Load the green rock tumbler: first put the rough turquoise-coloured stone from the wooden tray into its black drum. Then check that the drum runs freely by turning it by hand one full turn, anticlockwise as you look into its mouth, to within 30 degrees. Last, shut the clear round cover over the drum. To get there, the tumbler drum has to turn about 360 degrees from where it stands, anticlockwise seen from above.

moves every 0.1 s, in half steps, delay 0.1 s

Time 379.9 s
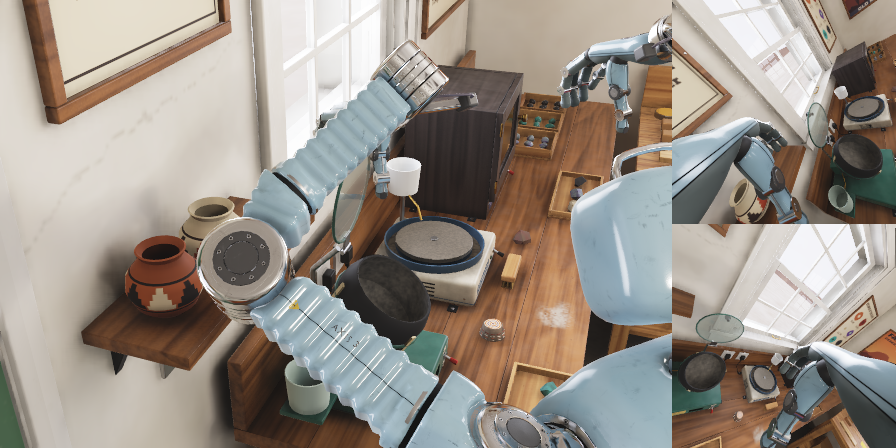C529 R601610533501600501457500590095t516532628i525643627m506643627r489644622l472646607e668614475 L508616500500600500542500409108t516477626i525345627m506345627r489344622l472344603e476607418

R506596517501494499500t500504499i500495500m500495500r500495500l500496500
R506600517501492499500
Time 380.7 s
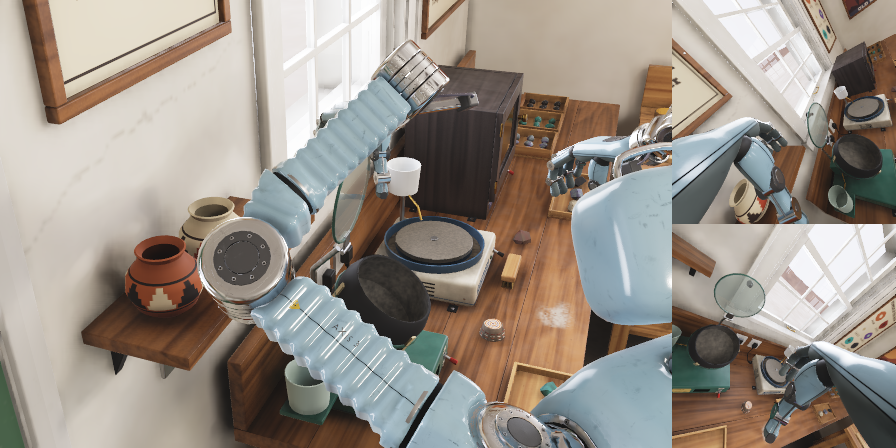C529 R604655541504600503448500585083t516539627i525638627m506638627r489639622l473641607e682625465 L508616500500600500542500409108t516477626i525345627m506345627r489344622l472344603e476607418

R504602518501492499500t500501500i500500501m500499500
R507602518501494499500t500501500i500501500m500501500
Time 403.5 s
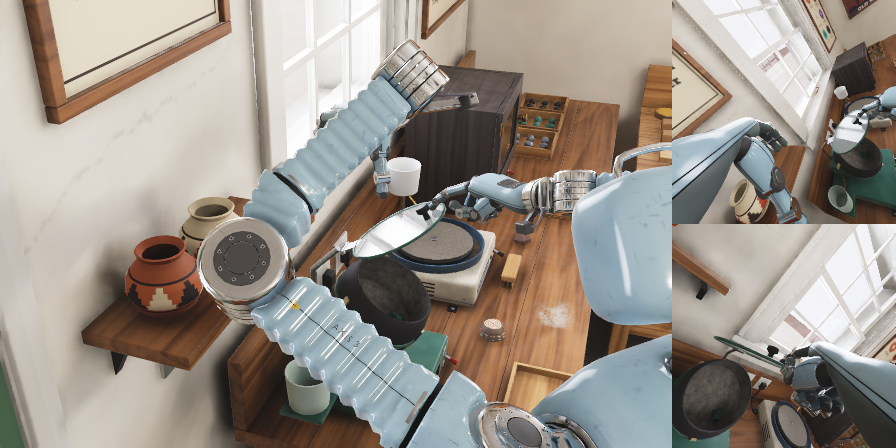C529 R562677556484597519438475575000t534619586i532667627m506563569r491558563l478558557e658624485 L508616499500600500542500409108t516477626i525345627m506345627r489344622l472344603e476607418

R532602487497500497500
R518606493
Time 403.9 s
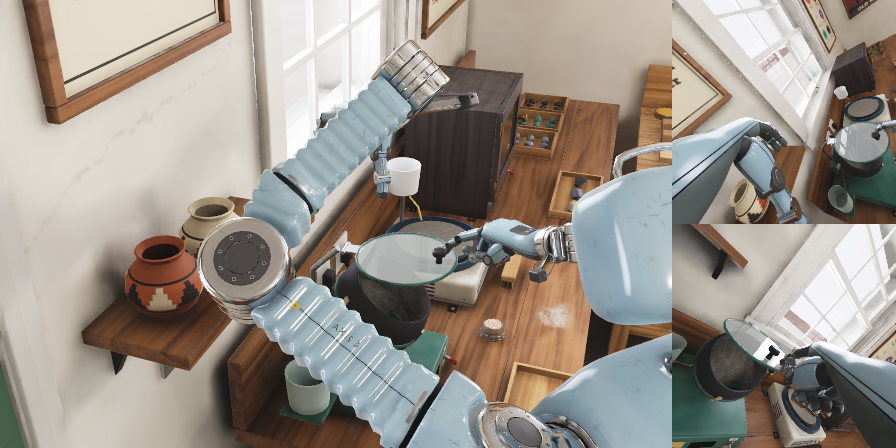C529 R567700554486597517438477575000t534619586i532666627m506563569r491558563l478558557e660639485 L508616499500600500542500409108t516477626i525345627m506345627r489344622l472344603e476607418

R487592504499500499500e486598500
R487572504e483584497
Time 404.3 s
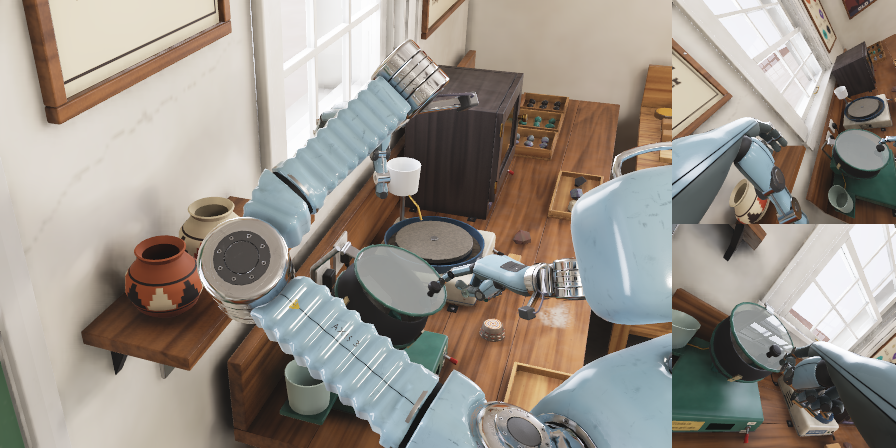C529 R564716555486598517438479575000t534619586i532666627m506563569r491558563l478558557e657656485 L508616500500600500542500409108t516477626i525345627m506345627r489344622l472344603e476607418

R489526503e487532499
R489522503e489528497
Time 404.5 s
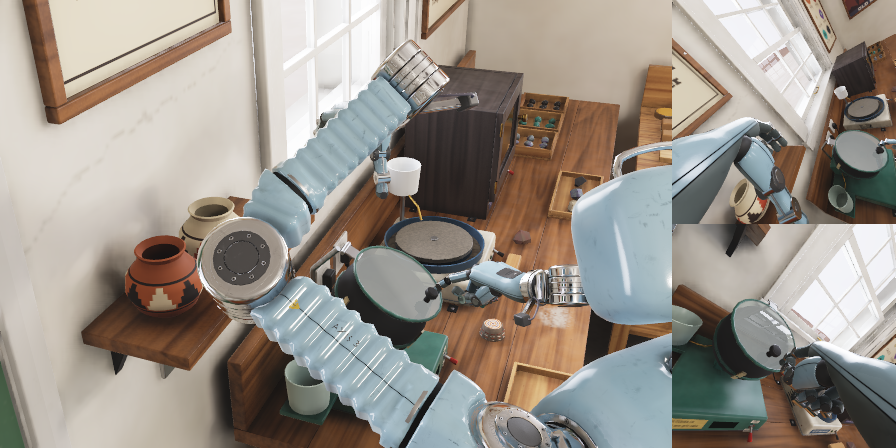C529 R563719556486598516438479575000t534619586i532666627m506563569r491558563l478558557e655660485 L508616499500600500542500409108t516477626i525345627m506345627r489344622l472344603e476607418

R492520500e487526499
R494516500499500499500i500501500e492514500
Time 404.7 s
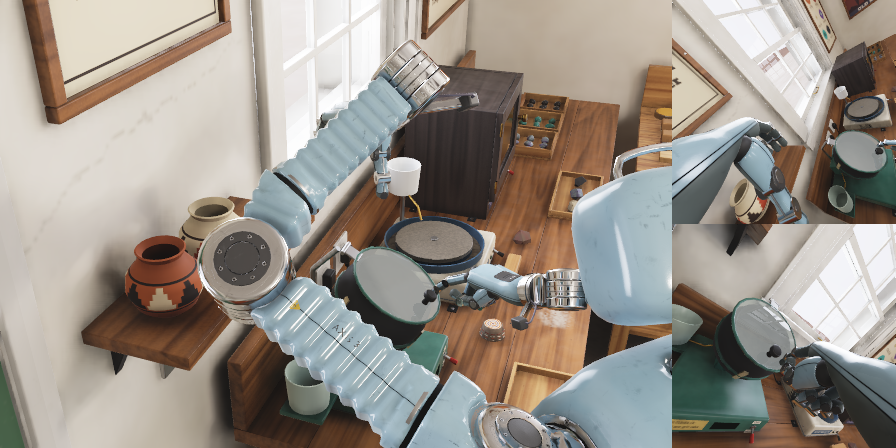C529 R562720556485597517438477575000t534619586i531667627m506563569r491558563l478558557e655662484 L508616499500600500541500409108t516477626i525345627m506345627r489344622l472344603e476607418

R496514501i501500500
Ri501499501
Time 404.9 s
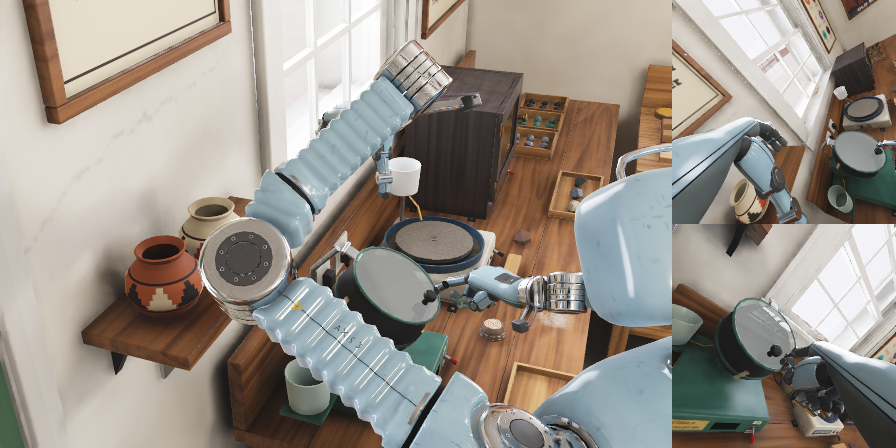C529 R562720556485597518438477575000t534619586i531669626m506563569r491558563l478558557e655664484 L508616499500600500542500409108t516477626i525345627m506345627r489344622l472344603e476607418

R493510501i501498501
R493512501
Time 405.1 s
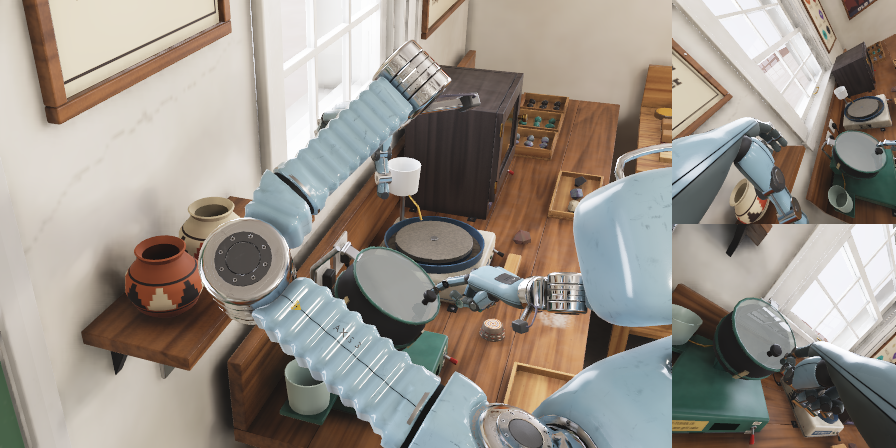C529 R562720556485597518438476575000t534619586i531668626m506563569r491558563l478558557e655664483 L508616499500600500542500409108t516477626i525345627m506345627r489344622l472344603e476607418

R492514500i501498501
R490518501i501498501e487504504
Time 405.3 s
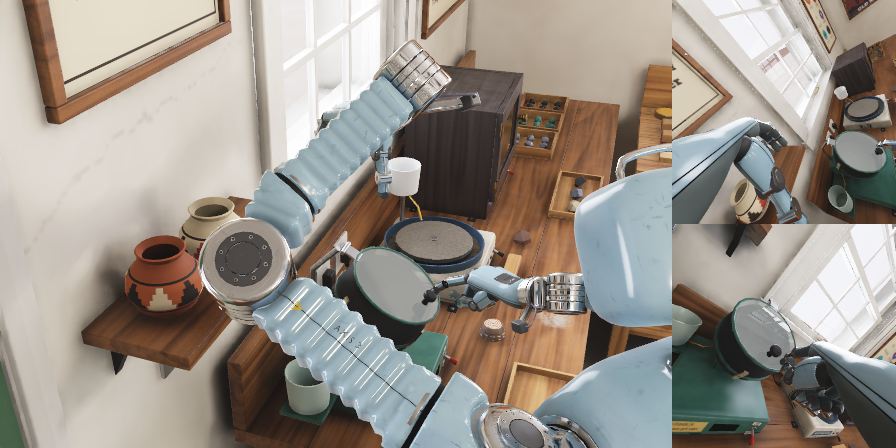C529 R562720556484597518438476575000t534619586i531668627m506563569r491558563l478558557e655664483 L508616499500600500542500409108t516477626i525345627m506345627r489344622l472344603e476607418

R489520503e486508503
R489518503e484508504
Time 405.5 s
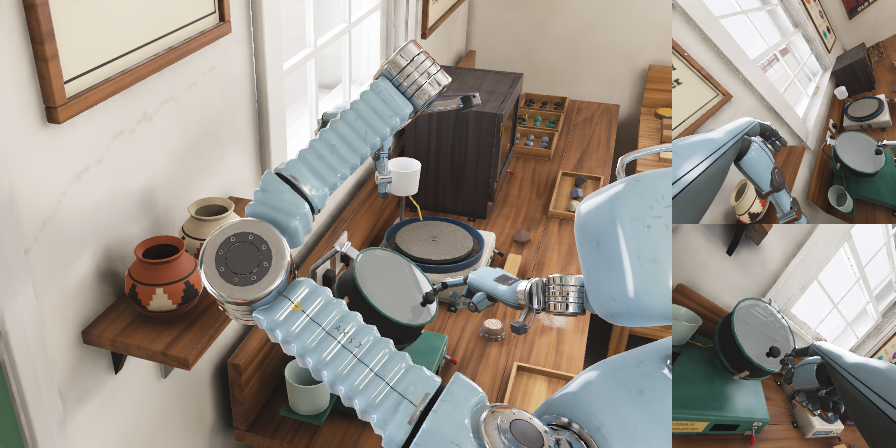C529 R561721556484597518438476575000t534619586i531667627m506563569r491558563l478558557e654666483 L508616499500600500542500409108t516477626i525345627m506345627r489344622l472344603e476607418

hold
R494516500
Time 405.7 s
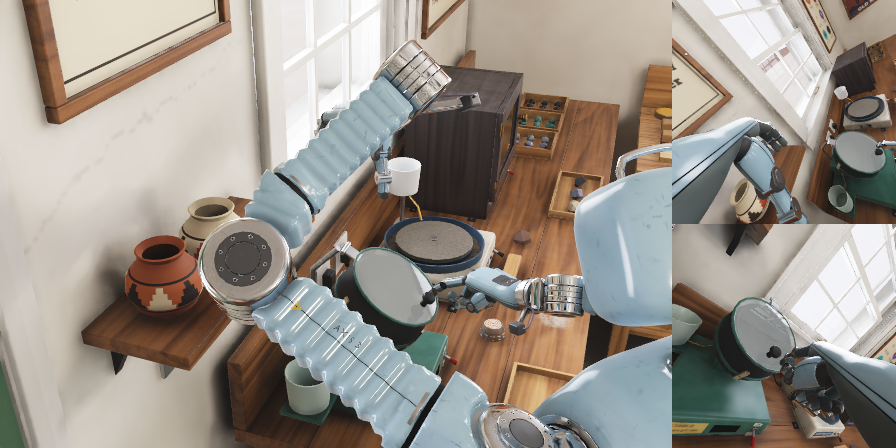C529 R561721556484597518439476575000t534619586i531667627m506563569r491558563l478558557e654667483 L508616499500600500542500409108t516477626i525345627m506345627r489344622l472344603e476607418

Ri502499501 L497502506
hold
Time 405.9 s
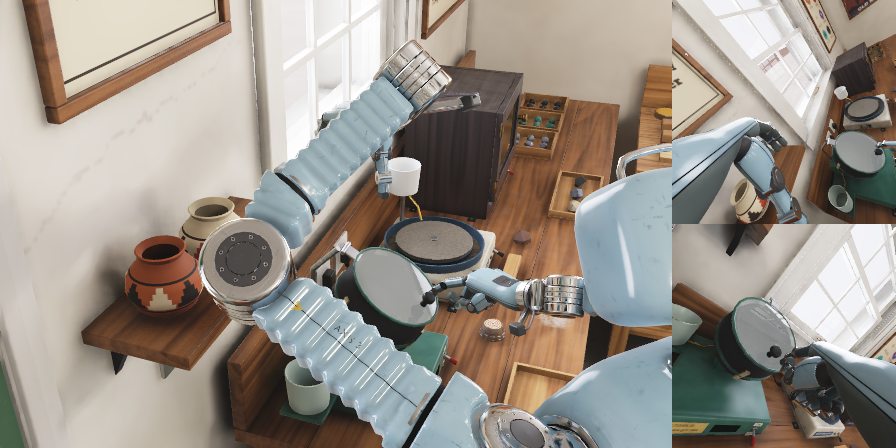C529 R561721556484597518439476575000t534619586i531667627m506563569r491558563l478558557e654668482 L508616499500600500542500409108t516477626i525345627m506345627r489344622l472344603e476607418

R497510500
R506496497i502498501
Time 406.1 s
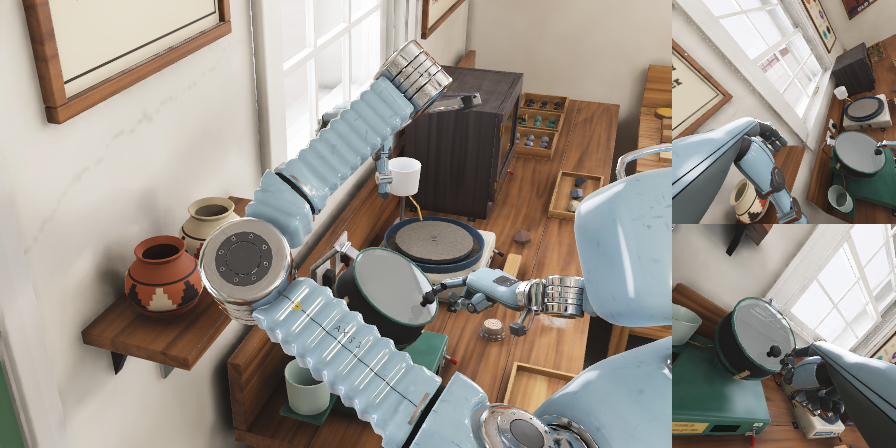C529 R562722556484597518439476575000t534619586i532668627m506563569r491558563l478558557e654668482 L508616499500600500542500409108t516477626i525345627m506345627r489344622l472344603e476607418

R517476491
R534448486
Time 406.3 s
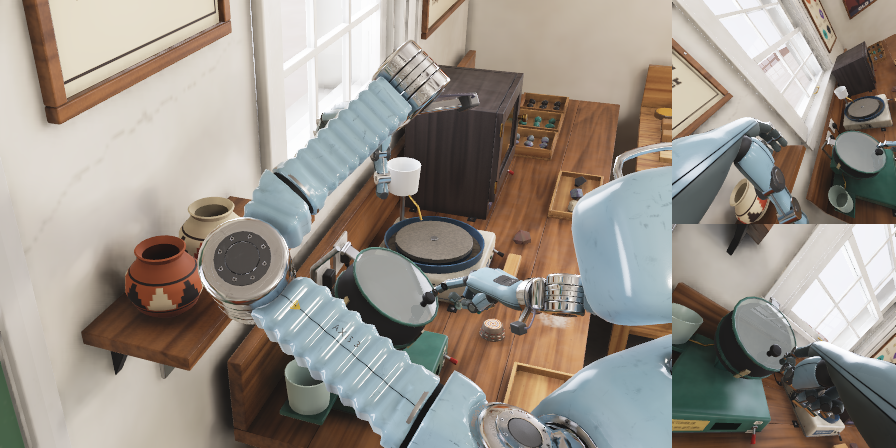C529 R563720556486597517438478575000t534619586i533666628m506563569r491558563l478558557e656665483 L507616500500600500542500409108t516477626i525345627m506345627r489344622l472344603e476607418

R549430481i499500500
R555426478i499501500 L504498496
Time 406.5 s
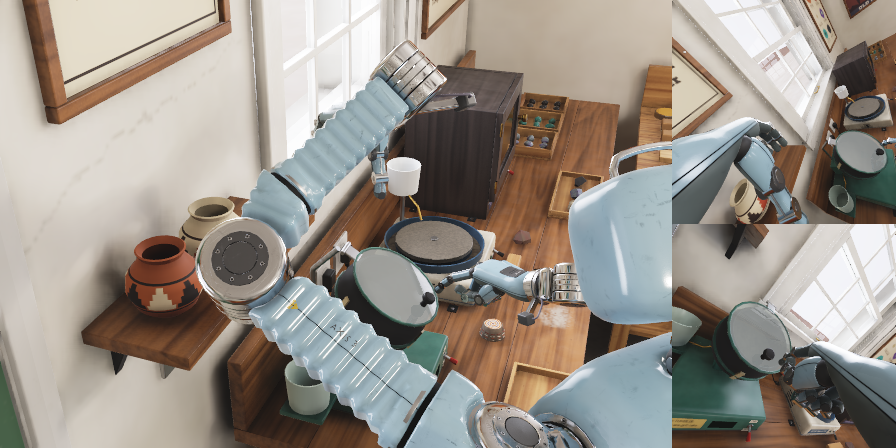C529 R568712554486598517438478575000t534619586i533665628m506563569r491558563l478558557e662658482 L507616500500600500542500409108t516477626i525345627m506345627r489344622l472344603e476607418

R549432481 L501500499
R537448486
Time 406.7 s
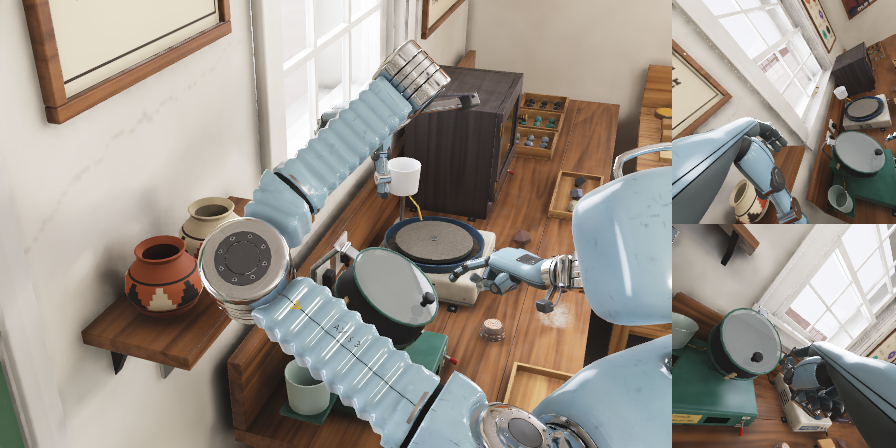C529 R574705552486598517438479576000t534619586i532667627m506563569r491558563l478558557e667651480 L508616499500600500541500409108t516477626i525345627m506345627r489344622l472344603e476607418

R523464491 L497500500
R510480496
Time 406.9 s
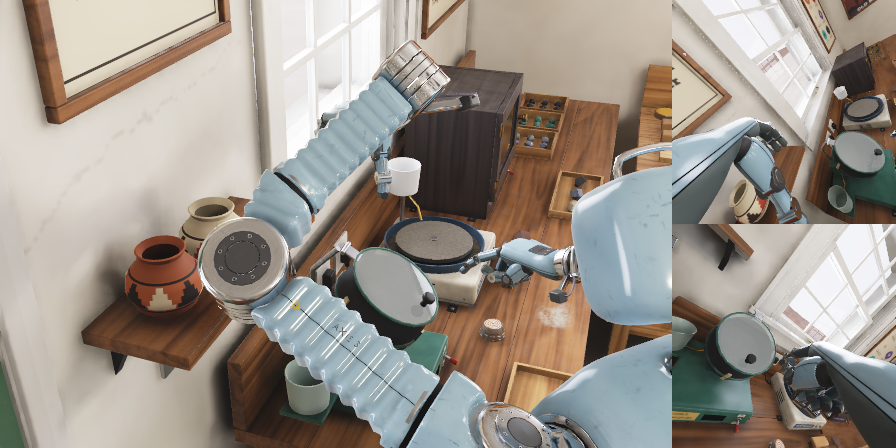C529 R576701551487598516438479576000t534619586i532667628m506563569r491558563l478558557e670647478 L508616500500600500541500409108t516477626i525345627m506345627r489344622l472344603e476607418

R500494497
hold
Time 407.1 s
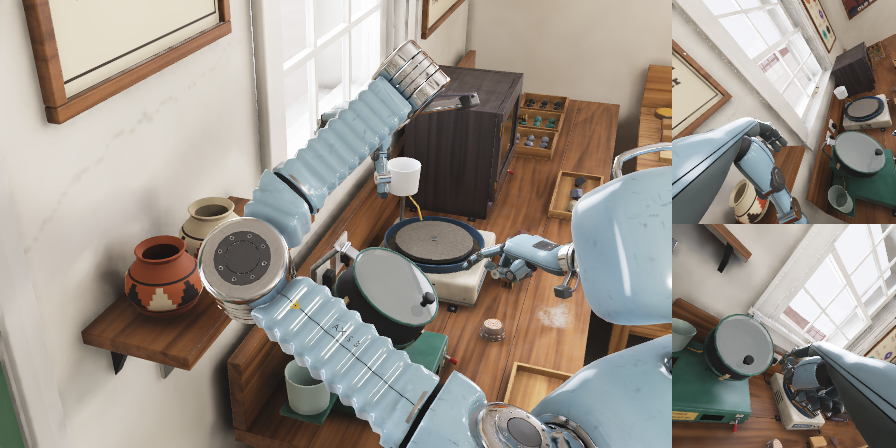C529 R577700550487598516438479575000t534619586i532667628m506563569r491558563l478558557e670646478 L508616500500600500542500409108t516477626i525345627m506345627r489344622l472344603e476607418

L499500499
R500498500
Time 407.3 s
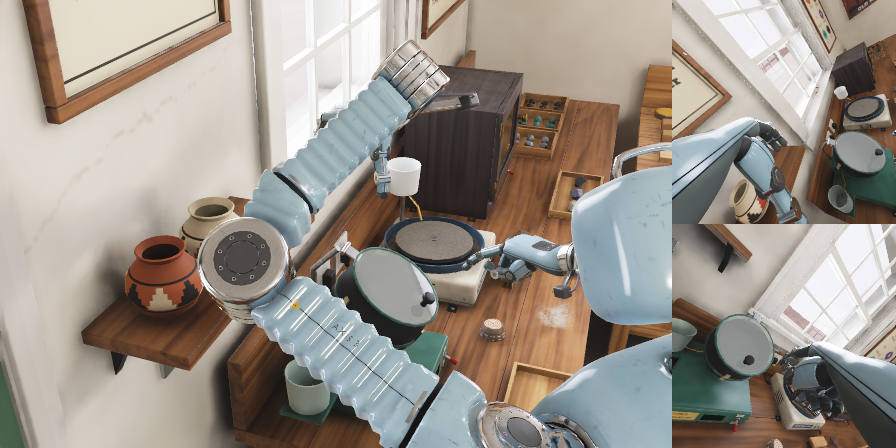C529 R576700550487598516438479575000t534619586i532667628m506563569r491558563l478558557e670647478 L508616500500600500542500409108t516477626i525345627m506345627r489344622l472344603e476607418

Rt500492512i498498500m500500507r500500502
Rt496468533i496496500m499511531r499500516l502496508
Rt489430542i494495499m499549556r498527552l502504538
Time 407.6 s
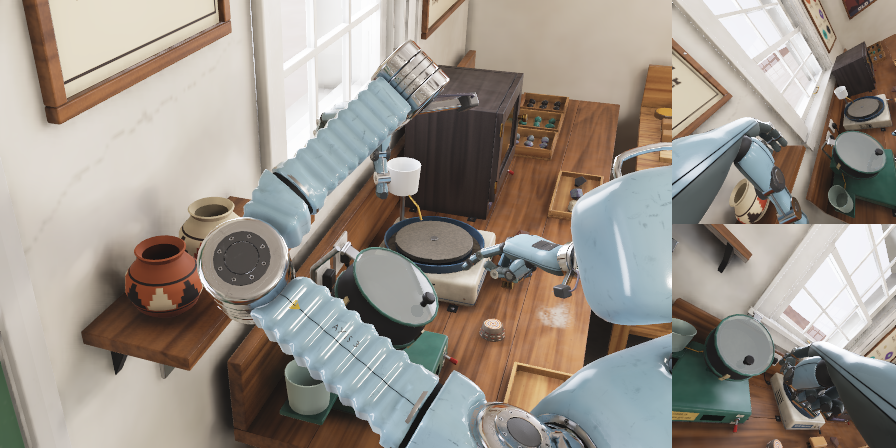C529 R577700551487598516438479575000t535616591i531665628m506562573r491558564l478558557e670646478 L508616499500600500542500409108t516477626i525345627m506345627r489344622l472344603e476607418

Rt486423531i495493499m500582550r495572561l498542561
Rt485435511i496493500m501572528r498595541l492592543
